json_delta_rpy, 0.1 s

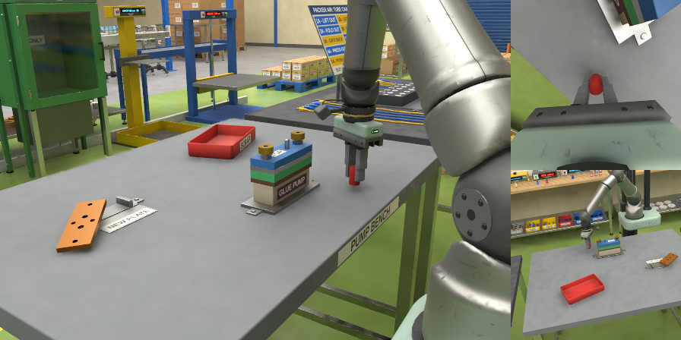R 390 -452 34, 0 0 -100, 87 -49 0, 23. Base. Camera 6 487 383, 54 -78 -32, -83 -56 -1

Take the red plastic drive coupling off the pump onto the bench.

{"arm": {"position": {"x": -0.2, "y": 0.3, "z": -3.2}, "rotation": {"roll": 0.1, "pitch": 0.0, "yaw": -0.3}, "grip": 0.00}}
